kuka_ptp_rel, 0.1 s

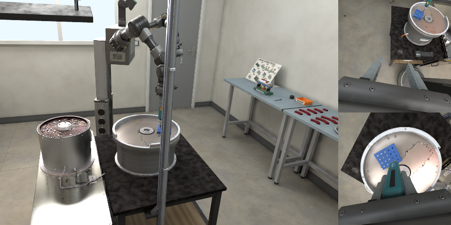R joints -43 128 -12 94 -27 24 137, 411 -632 1114, 0 0 -100, -30 -96 0, 34. L joints 115 30 -124 115 -22 8 -82, 511 51 1235, 11 -63 -77, -98 -18 0, 60. Torso joints 938. Base. Camera 431 -2162 1711, 2 92 -39, 100 1 6

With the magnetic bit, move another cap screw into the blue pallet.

R: PTP_REL {A1 -0.08, A2 -0.11, A3 -0.10, A4 -0.60, A5 0.01, A6 0.41, A7 -0.37}
R: GRIP(0.2)
